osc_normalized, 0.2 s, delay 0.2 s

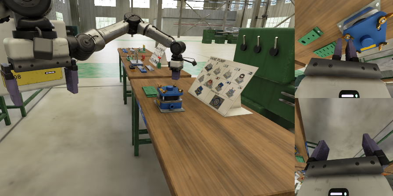R 519 -77 1131, 0 0 -100, 0 -100 0, 94. L 267 699 983, 0 0 -100, 29 -96 0, 14. Camera 911 -175 1256, -66 66 -36, 70 72 2

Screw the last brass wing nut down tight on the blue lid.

[0.000, -0.001, 0.000, 0.000, 0.000, -0.001, -1.00, 0.013, -0.020, -0.082, 0.006, 0.005, 0.191, 0.70]
